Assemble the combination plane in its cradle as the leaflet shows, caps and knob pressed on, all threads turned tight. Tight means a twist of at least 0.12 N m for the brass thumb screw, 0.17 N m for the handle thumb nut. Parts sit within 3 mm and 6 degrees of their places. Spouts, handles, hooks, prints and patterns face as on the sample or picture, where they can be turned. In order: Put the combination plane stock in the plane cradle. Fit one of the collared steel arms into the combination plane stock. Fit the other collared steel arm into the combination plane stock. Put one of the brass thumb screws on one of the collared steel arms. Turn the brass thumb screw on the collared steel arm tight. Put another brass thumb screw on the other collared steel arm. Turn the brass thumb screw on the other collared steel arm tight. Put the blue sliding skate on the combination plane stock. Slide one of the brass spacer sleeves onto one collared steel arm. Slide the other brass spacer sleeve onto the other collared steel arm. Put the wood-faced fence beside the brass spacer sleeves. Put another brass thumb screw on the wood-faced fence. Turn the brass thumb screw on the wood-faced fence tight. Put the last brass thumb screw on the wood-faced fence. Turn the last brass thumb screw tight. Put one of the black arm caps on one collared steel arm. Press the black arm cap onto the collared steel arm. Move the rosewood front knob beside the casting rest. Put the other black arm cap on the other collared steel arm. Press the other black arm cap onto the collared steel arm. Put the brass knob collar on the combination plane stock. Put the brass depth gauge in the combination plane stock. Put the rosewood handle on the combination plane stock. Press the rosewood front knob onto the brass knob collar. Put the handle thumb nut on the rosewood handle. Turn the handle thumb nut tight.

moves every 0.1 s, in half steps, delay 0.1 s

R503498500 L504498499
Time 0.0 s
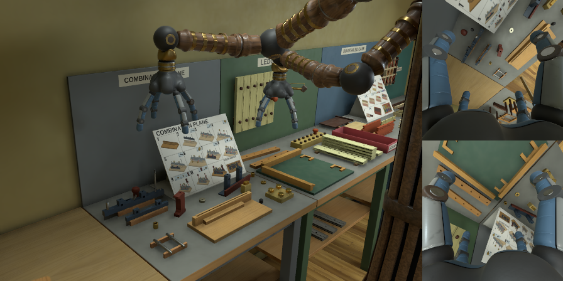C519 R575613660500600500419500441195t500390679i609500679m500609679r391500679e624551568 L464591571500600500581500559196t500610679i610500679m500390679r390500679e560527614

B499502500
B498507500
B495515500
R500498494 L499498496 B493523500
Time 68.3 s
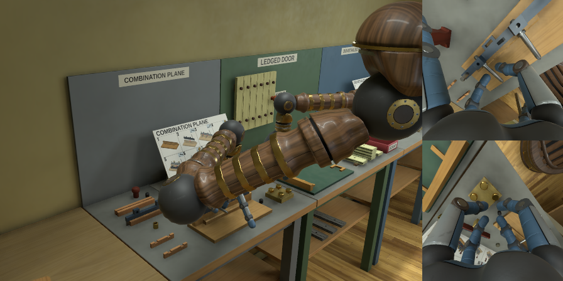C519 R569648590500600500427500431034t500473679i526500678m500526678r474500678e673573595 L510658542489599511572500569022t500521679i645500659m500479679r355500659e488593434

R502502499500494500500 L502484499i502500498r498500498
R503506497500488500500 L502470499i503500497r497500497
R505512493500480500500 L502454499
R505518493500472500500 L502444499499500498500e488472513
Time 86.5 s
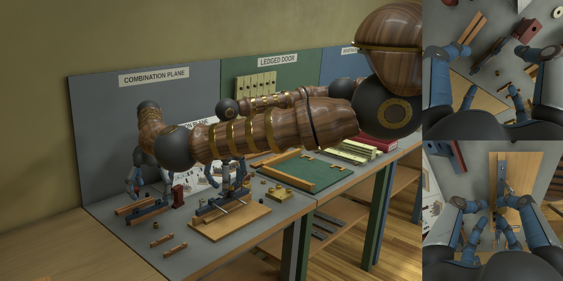C519 R515649567500600500497500400042t500469679i533492679m500530679r469499679e619564578 L450648554500600500573500569129t500575679i574500679m500426679r426500679e483572455

R503500458i496510499
R521500463i494515498
R540498479i489516497
R553498494i496505499
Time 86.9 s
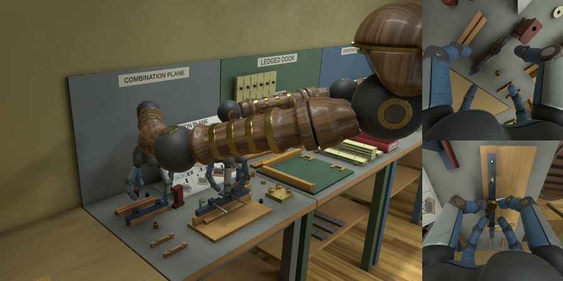C519 R518649561500600500497500400043t500468679i530501678m500531679r469499679e620566578 L450649554500600500573500569129t500575679i574500679m500426679r426500679e483572455

R554500499t500503499i501498500
R537500516t500506498i503496501
R514498538t500503499e508494506
R505500549t500501500
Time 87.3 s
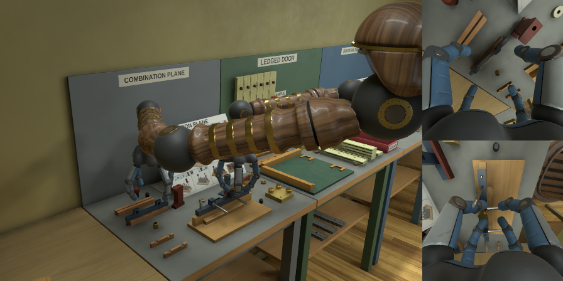C519 R526649563499600499497499400042t500470679i530501678m500531679r466505680e628567583 L450648554500600500573500569129t500575679i574500679m500426679r426500679e483572455

R502500551t500499500r505495499
R487500537r509491498
R465498514r508494498
R450496500r502497499
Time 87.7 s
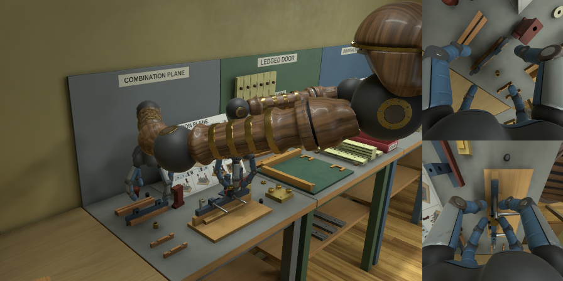C519 R523650571500600499497499400043t500469678i531500679m504532679r469502679e628566583 L450649555500600500573500569129t500575679i574500679m500426679r426500679e483572455

R449498496m495498500r499499500
R463498481m486494499
R487500466m489490497e481498487
R501498455m496496499
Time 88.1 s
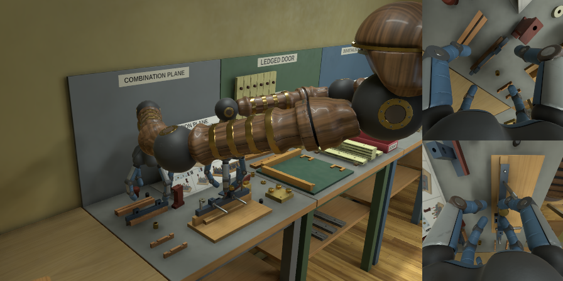C519 R515650569501600499497499400045t500469678i531499679m503533680r470499679e619565578 L450649554500600500573500569129t500575679i574500679m500426679r426500679e483572455

R505498451i498505499m500499500
R523500459i496509499m502501500
R540500476i491510497
R553498494i496505499m501501500
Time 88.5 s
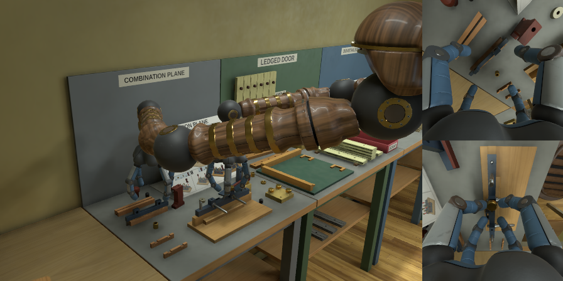C519 R518649561500600500497500400042t500468679i532498679m500530678r470499679e620566578 L450648554500600500573500569129t500575679i574500679m500426679r426500679e483572455

R554500499i499502500
R536500517t500505499e526500515
R514498538
R505498549
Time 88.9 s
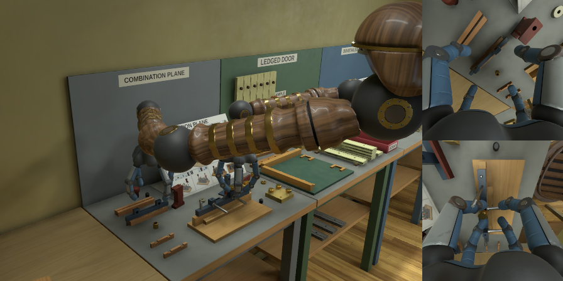C519 R526650563499600500497500400042t500469679i530501679m500531678r467505679e628567583 L450648554500600500573500569129t500575679i574500679m500426679r426500679e483572455

R502500551r504495499
R486500539r508491498
R465498514t500499500r508493497
R452498502r502497499
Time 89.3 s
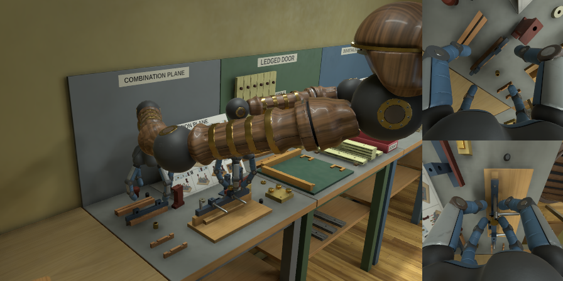C519 R523650571500600499497499400042t500470679i530501679m504531679r469502679e628566583 L450649555500600500573500569129t500575679i574500679m500426679r426500679e483572455

R449498496m495498500r500499500
R463498481m488494500e460496474
R487500466m491490498r499501501e481496487
R501498455i500501500m495497499
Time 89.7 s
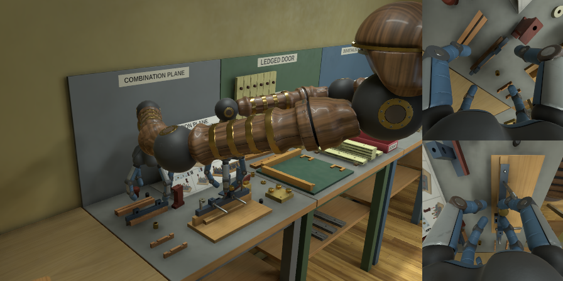C519 R515650569501600499497499400043t500469679i532497679m502532679r470500678e619565578 L450649554500600500573500569129t500575679i574500679m500426679r426500679e483572455

R507498449i498505500m498500500
R523500459i496509500m500501500
R539500478i492510498
R551500496i496505499
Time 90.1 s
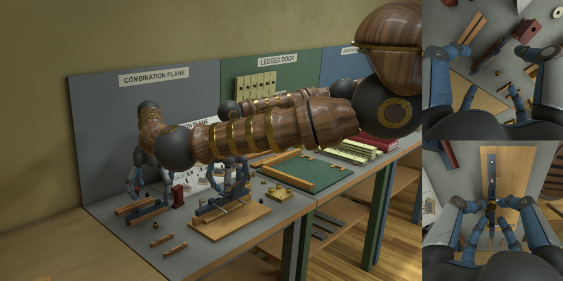C519 R518650561500600500497500400043t500468679i532498680m499530679r469500679e620565578 L450648554500600500573500569129t500575679i574500679m500426679r426500679e483572455

R555500500t500503499i499502500
R537498516t500506498e526500515
R514498538t500502499i501499500e508494506
R505500549r502497499e503494503
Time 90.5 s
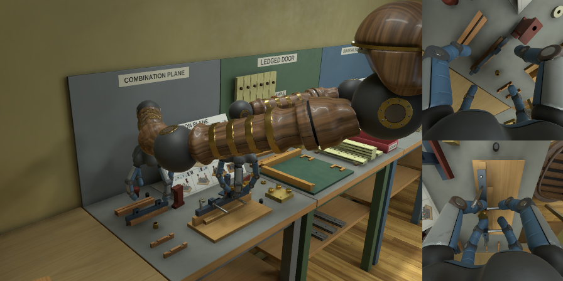C519 R526650563499600500497500400041t500470679i530501679m500531679r467506680e628567583 L450648554500600500573500569129t500575679i574500679m500426679r426500679e483572455

R502500551r504491499
R486500539r508486498
R465498514r508492497
R452498502r502499499
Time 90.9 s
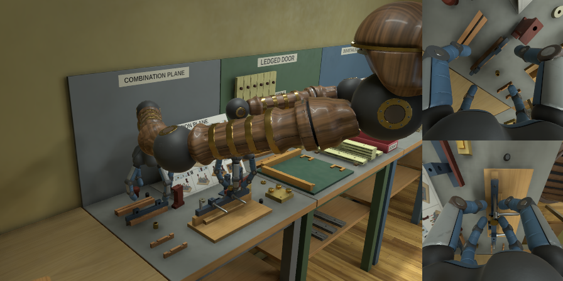C519 R523650571500600499497499400042t500470678i531500679m504532679r469499679e628565583 L450649555500600500573500569129t500575679i574500679m500426679r426500679e483572455

R449498496m495498499r499502500
R463498481m486493499
R487500466m489490497
R501500455m497497499
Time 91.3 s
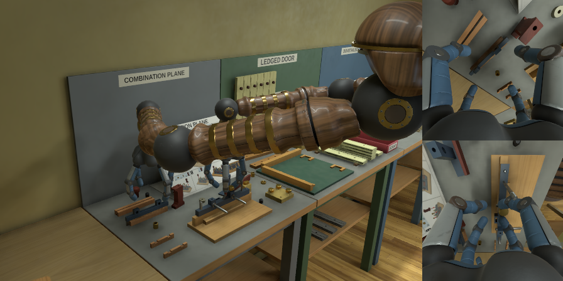C519 R515650569501600499497499400042t500470678i532497679m500532679r470500679e619565578 L450649554500600500573500569129t500575679i574500679m500426679r426500679e484572455

R507498452i497505499e492502494
R523500478i496509499m502501500e511502507
R537502510498496501500i492509497e528506518
R531502521498478501500i495506498e524502516
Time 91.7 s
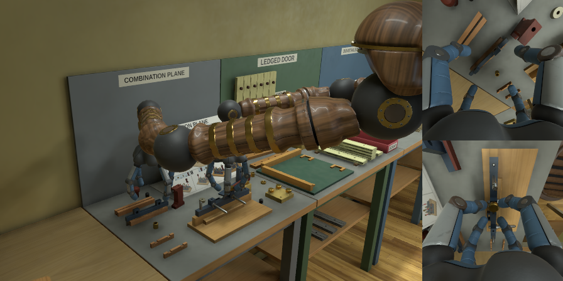C519 R518650564500600500497500400041t500470678i532498679m499530679r469500679e620565579 L450648554500600500573500569129t500575679i574500679m500426679r426500679e483572455

R513500510498456501500i499502500
R503498503500446500500
R502498499500450500500i501499501
R503496497500470500500
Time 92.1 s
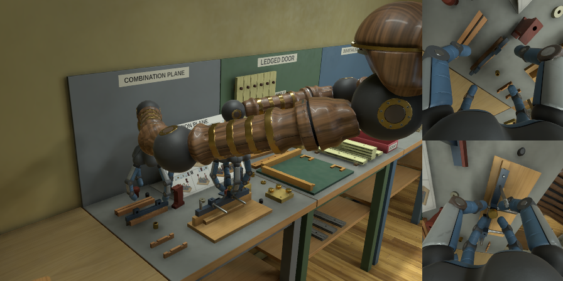C519 R520650566500600499530499405041t500470678i530501678m500531679r469500679e623565581 L450649554500600500573500569129t500575679i574500679m500426679r426500679e483572455

hold
hold
hold
Rt500504500i495500500m500496500r504500500
hold
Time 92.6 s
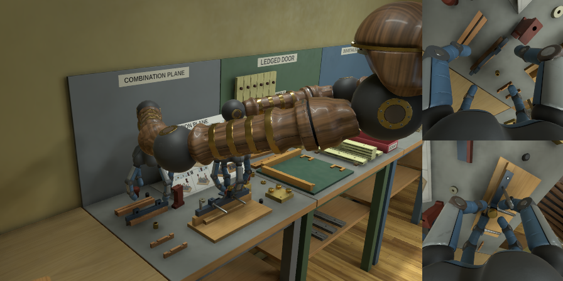C519 R520650566500600499538499407041t500470678i531500679m500531679r469500679e623564581 L450649554500600500573500569129t500575679i574500679m500426679r426500679e483572455

Rt500504500i495500500m500495500r505500500
Rt500504501i494499500m500495500r505500500
Rt500504501i495499500m500495500r505500500
Rt500505500i494500500m500495500r505500500
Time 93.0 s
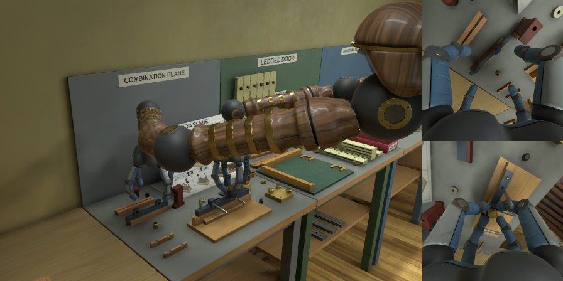C519 R520650566500600499538499407032t500474679i525500679m500526679r474500679e623564581 L450649554500600500573500569129t500575679i574500679m500426679r426500679e483572455

Rt500506500i494500500m500495500r505500500
Rt500506500i494500500m500495500r505500500
Rt500505500i494500500m500499500r500500499
Rt500506496i490500494m500491495r509500495
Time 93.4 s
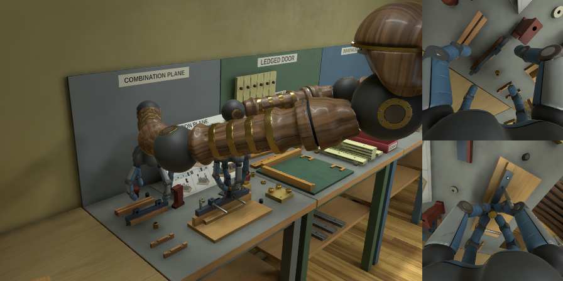C519 R520650566500600499537499407022t500480679i520500680m500521679r478500679e623564581 L450649554500600500573500569129t500575679i574500679m500426679r426500679e483572455

Rt500516489i475500483m500475484r525500484
R502500499t500525483i464500473m500463474r537500475
R502498499500512500500t500520488i471500480m500470481r530500481
R503496497500534500500t500519488
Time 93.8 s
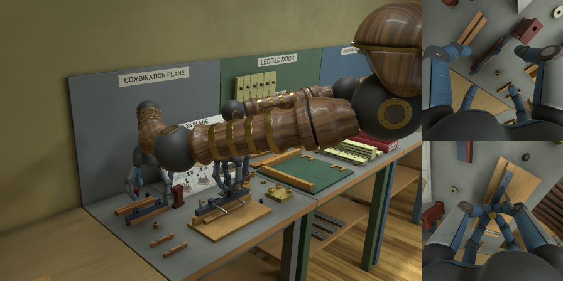C519 R520650566500600499538499407017t500483678i517500678m500520678r480500678e623564581 L450649554500600500573500569129t500575679i574500679m500426679r426500679e483572455

R503496497501550502500e497504497
R502496499501554502500t500520487i470501479m499469480r531500480
R502496499500554500500t500523485i466501475m499466476r535500477
R502496499500554500500t500525482i462502471m498462472r538500473
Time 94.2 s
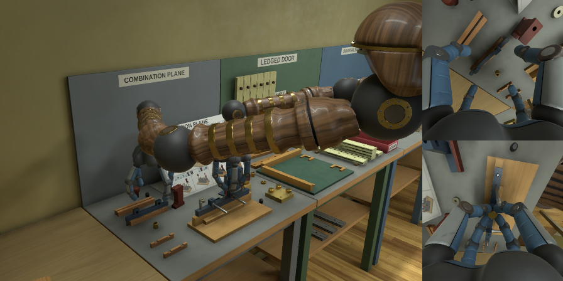C519 R520650566500600500505500400017t500483678i517499679m501519678r480500678e624565581 L450649554500600500573500569129t500575679i574500679m500426679r426500679e483572455

R504496499500554500500t500527481i461503469m497461470r539499471e496506495
R504496499500554500500t500526482m495461471r538498472
R502496499500542500500i460505469m493461470
R502496499500520500500
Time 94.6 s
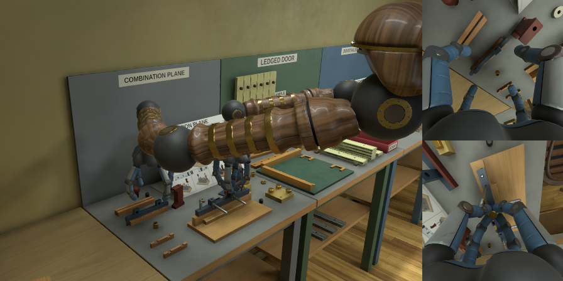C519 R521650565500600500465500407016t500484677i517496678m504519678r482503677e624567581 L450649554500600500573500569129t500575679i574500679m500426679r426500679e483572455

Ri460508469m491461471r537495473
hold
Ri460509469m490461471r537493473
Rt500514492i478504486m496478487r520496488
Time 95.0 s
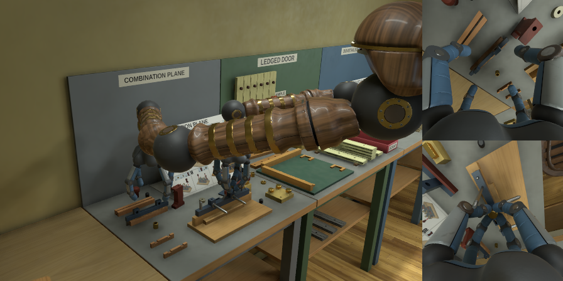C519 R520650565500600500457500410016t500483677i517496678m504519678r482503677e624568580 L450649554500600500573500569129t500575679i574500679m500426679r426500679e483572455

Rt500501500i499500500m500499500r501500500
Rt500499500i501500500m500501500r499500500
Rt500499500i501500500m500501500r499500500
Rt500499499i501500499m499501499r499500499
Rt500498499i501500499m499502499r498500499
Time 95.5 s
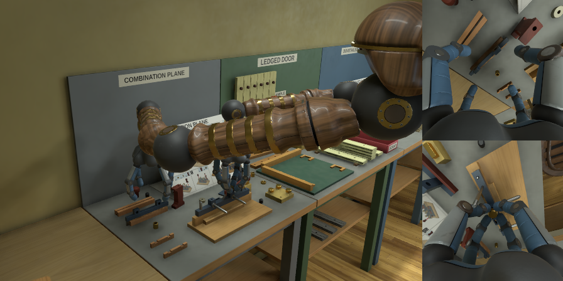C519 R520650565500600500457500410021t500481679i520495679m505521679r479503678e624568580 L450649554500600500573500569129t500575679i574500679m500426679r426500679e483572455

R504498499t500491499i510502499m497509500r491499500
Rt500489500i513504499m497510500r489498500
Rt500492501i509504500m497507501r492498501
Rm498503501r497498501
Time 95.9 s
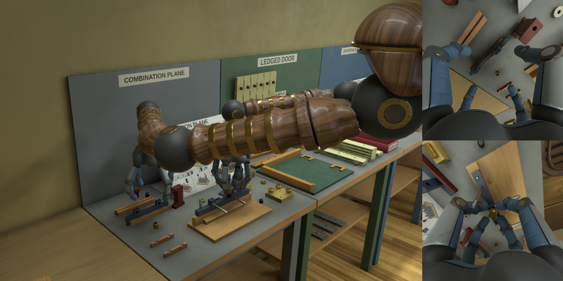C519 R520650565500600500457500410038t500471678i529498678m502529678r471502678e624568580 L450649554500600500573500569129t500575679i574500679m500426679r426500679e483572455

hold
Rm499500500
R503498500500488500500
R503498500500466500500
R503498500501450502500e494490500
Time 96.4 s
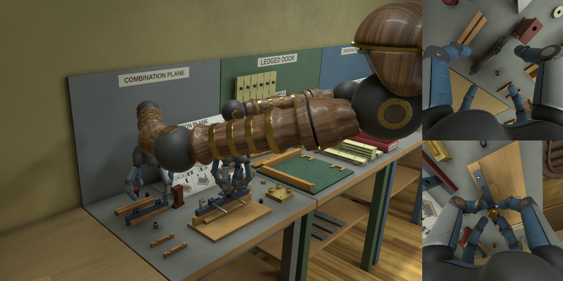C519 R520650565500600500463500407042t500469679i531500678m500530679r470500679e624568580 L450649554500600500573500569129t500575679i574500679m500426679r426500679e483572455

R503498500501446502500
R515494511500458500500
R536492530
R530492535498496501500
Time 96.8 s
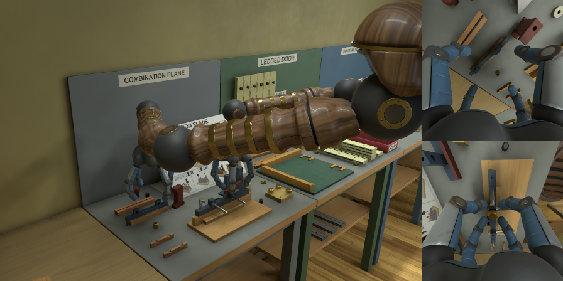C519 R522650567500600500497500400041t500469679i531500678m500530679r470500679e625566581 L450649554500600500573500569129t500575679i574500679m500426679r426500679e483572455

R491496521
R459498504e448490473
R446498498m496499500
R454498489m491499500
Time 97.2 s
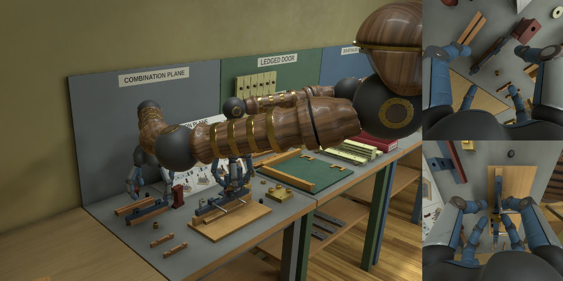C519 R521649571500600499498499400042t500469679i531500678m511531678r470500679e625565582 L450648555500600500573500569129t500575679i574500679m500426679r426500679e483572455

R471498469m481498501
R485500455m475497501
R498502452m487497499
R512502456i496505500m497499500
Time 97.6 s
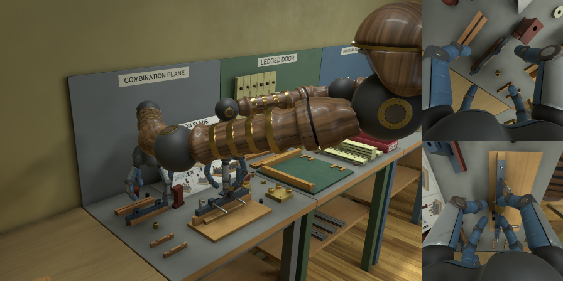C519 R515649566500600500498500400042t500469679i536491679m500531679r470500679e618564578 L450649554500600500573500569129t500575679i574500679m500426679r426500679e484572455

R532502470i492512499m501500500
R548498488i492508498m503500500e534504521
R557498496i498503499m502500500
R548500507i500499500
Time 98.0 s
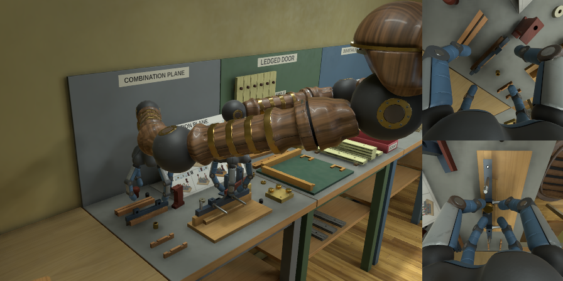C519 R522649561499600500497500400045t500465680i530502679m499530678r470500679e623566581 L450649554500600500572500569129t500575679i574500679m500426679r426500679e483572454

R523500527t500504498
R508498543t500501500
R504500551r503495499
R493500548r504488499
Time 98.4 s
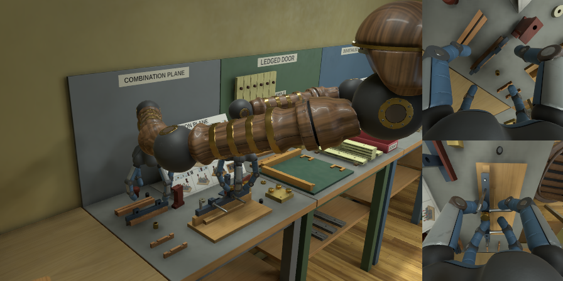C519 R526649566499600499498499400041t500470679i530500679m500530678r466514679e629566584 L450648554500600500572500569129t500575679i574500679m500426679r426500679e483572455

R473500533r505480499
R458500512r508487497e448488473
R450498503r502498500
R455498491m492497500r499502501
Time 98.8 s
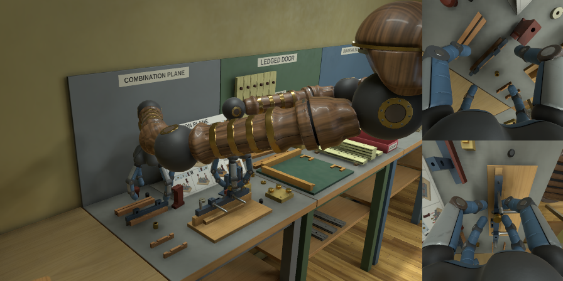C519 R520650572500600498498498400046t500470679i530500679m514535679r471497678e625565582 L451648555500600500573500569129t500575679i574500679m500426679r426500679e484572455

R471500469m483493499
R491500458m490490497r499502500
R503498451m495497499
R514500454i497506499m499500500
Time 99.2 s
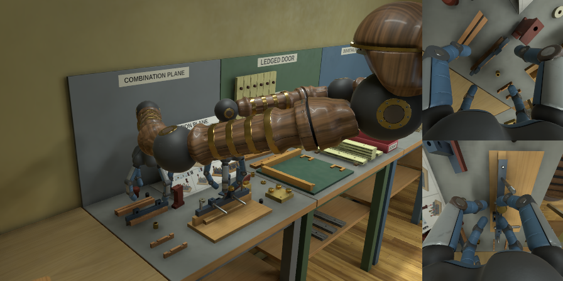C519 R515650566500600500497500400040t500470679i533488679m500530678r469500679e618565578 L450649555500600500573500569129t500575679i574500679m500426679r426500679e483572455

R534500466i497514500
R550498478i495517499
R556498495i497509499e539502524
R545500506i500502500
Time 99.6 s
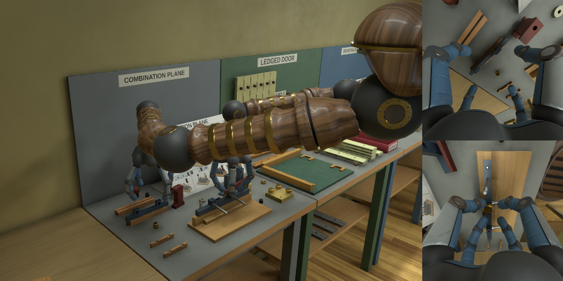C519 R522650561499600500497500400045t500465680i530500679m499530678r469500679e623566581 L450648554500600500572500569129t500575679i574500679m500426679r426500679e483572454

R523498527t500504498
R497500531t500501499
R472502519r503495499
R468502509502490499500i500499500r504494499
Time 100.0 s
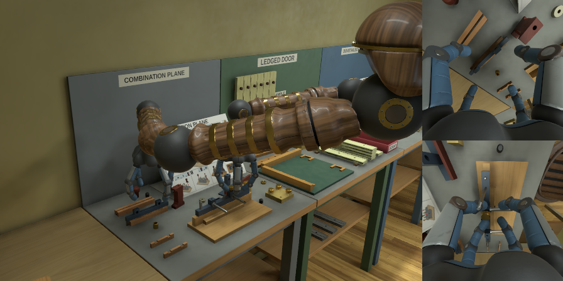C519 R525650564499600499498499400040t500470678i530501679m499530678r466507679e628566583 L450648554500600500572500569129t500575679i574500679m500426679r426500679e483572455

R483500499502466499500r502497499
R497498500501450502500r501499500
R503496500500446503500e494490500
R504496499500460500500
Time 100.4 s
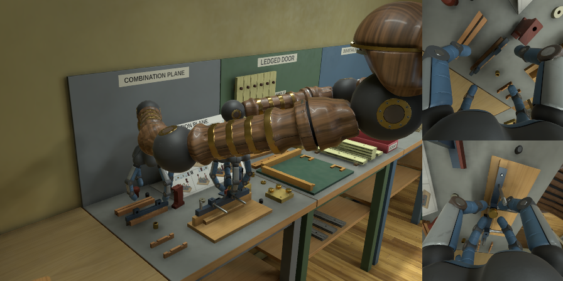C519 R520650566500600499525499403041t500470678i530500679m499530678r470500679e623565581 L450649554500600500573500569129t500575679i574500679m500426679r426500679e483572455

R502498499500482500500
R502500499
hold
hold
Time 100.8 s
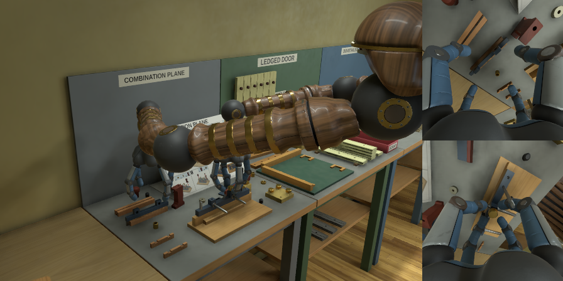C519 R520650566500600499538499407041t500470678i530500679m499530678r470500679e623564581 L450649554500600500573500569129t500575679i574500679m500426679r426500679e483572455

Rt500504500i495500500m501496500r505500500
hold
Ri495500500m500496500r505500500
Rt500504500i495500500m500496500r505500500
Ri495500500m500496500r505500500
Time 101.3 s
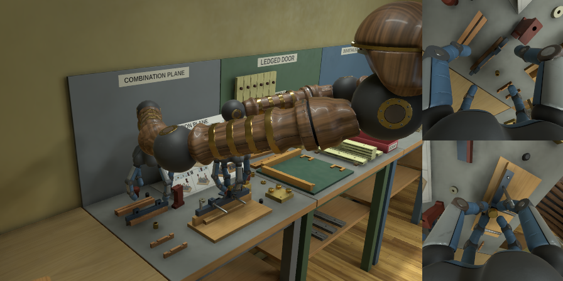C519 R520650566500600499537499407034t500473678i527500679m500527679r473500679e623564581 L450649554500600500573500569129t500575679i574500679m500426679r426500679e483572455

Rt500504500i495500500m500495500r505500500
Rt500504501i495500500m500495500r505500500
Rt500504501i495500500m500495500r505500500
Rt500505500i499500500m500495500r501500500
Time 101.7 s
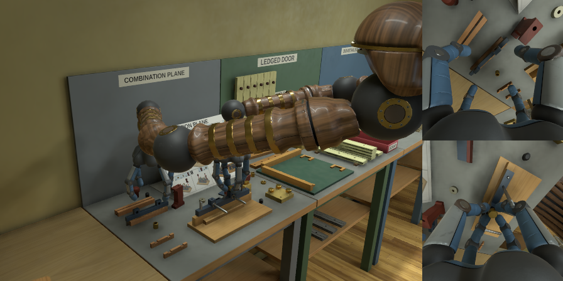C519 R520650566500600499537499407024t500478679i521500679m500522679r479500679e623564581 L450649554500600500573500569129t500575679i574500679m500426679r426500679e483572455

Rt500506499m500500499
Rt500511494i483500491m500484491r517500491
Rt500520487i467500479m500469480r533500479
Rt500528480i458500468m500458469r542500468
